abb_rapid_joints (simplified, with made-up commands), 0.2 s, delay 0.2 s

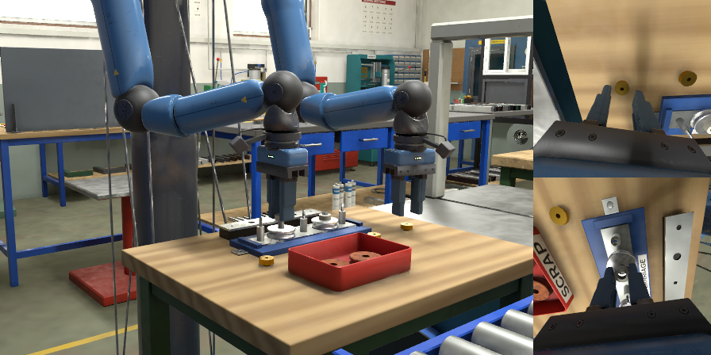R joints -28 4 100 0 -104 -62, 412 -36 942, -1 0 -100, -100 0 1, 23. L joints 3 8 92 0 -100 164, 486 236 926, 0 0 -100, -23 -97 0, 36. Torso joints 822. Base. Camera 1235 -698 1191, -78 60 -17, 61 80 0
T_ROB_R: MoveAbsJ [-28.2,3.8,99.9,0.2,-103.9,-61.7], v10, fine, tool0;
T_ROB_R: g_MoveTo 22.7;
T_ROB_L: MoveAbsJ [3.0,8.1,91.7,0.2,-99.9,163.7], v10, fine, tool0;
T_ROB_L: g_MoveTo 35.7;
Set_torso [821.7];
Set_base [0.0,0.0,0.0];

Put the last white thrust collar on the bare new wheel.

T_ROB_R: MoveAbsJ [-28.2,3.7,97.6,0.2,-101.5,-61.7], v50, fine, tool0;
T_ROB_R: g_MoveTo 11.4;
Set_base [0.0,-0.1,0.0];
